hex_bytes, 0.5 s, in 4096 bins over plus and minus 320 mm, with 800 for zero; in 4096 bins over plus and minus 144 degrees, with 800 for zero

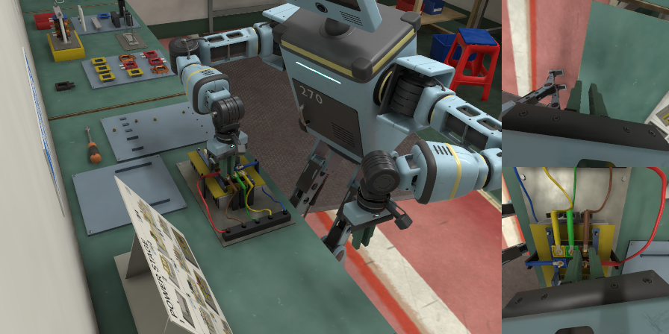R -42 814 1033, -1 100 0, -77 -1 -64, 14. L 285 767 721, -1 100 0, -91 -1 -41, 15. Base. Camera 911, 2 61 79, 100 -3 0

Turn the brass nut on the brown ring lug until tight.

8007FF802800800499DFA800800800800800800DD4800800800
